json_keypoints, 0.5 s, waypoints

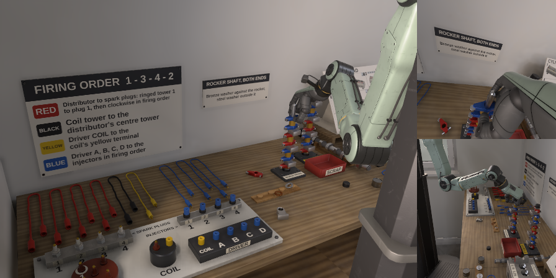R 645 32 1033, 0 33 -94, 100 0 0, 20, tips 22 29 129, 23 83 131, 8 53 79, -13 50 71. Base. Camera -559 438 1501, 91 -6 -41, -6 -100 2
{"arm": {"points": [645.1, -7.5, 1145.7, 625.5, 32.3, 1032.5, 665.2, 32.3, 1032.6], "thumb": [22.2, 29.2, 129.0], "index": [22.6, 83.1, 130.6], "middle": [8.3, 52.9, 79.1], "ring": [-13.4, 50.0, 70.6]}, "base": [0.0, 0.0, 0.000]}

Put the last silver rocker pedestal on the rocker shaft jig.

{"arm": {"points": [644.9, -15.7, 1167.2, 624.3, 24.1, 1053.9, 666.0, 24.1, 1054.0], "thumb": [22.3, 27.3, 128.4], "index": [22.0, 85.2, 130.1], "middle": [8.3, 52.8, 89.9], "ring": [-13.4, 48.6, 79.5]}, "base": [-0.2, 0.0, 0.000]}
